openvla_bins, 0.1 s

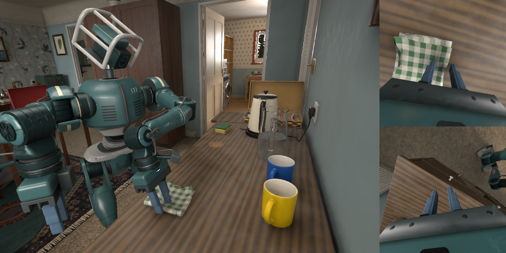R -269 195 405, 5 95 31, -34 -28 90, 25. L -77 225 570, 29 94 20, -43 31 -85, 35. Base. Camera 413, -4 -95 -32

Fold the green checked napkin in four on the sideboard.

128 128 128 128 128 128 57 128 129 128 128 128 128 81 128 128 128
